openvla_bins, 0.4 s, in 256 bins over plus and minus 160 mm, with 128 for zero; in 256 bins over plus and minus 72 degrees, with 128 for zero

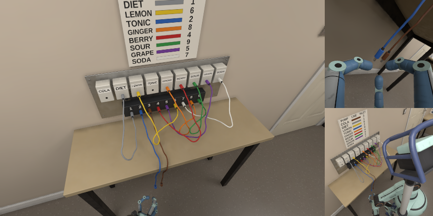R -57 516 868, 33 -65 69, 94 17 -29, 30, tips 0 -23 133, 20 12 133, -20 12 132. Base. Camera 1515, 0 -72 -69

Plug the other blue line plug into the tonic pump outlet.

142 87 137 129 127 128 55 128 128 128 128 128 128 128 128 128 128 128 128
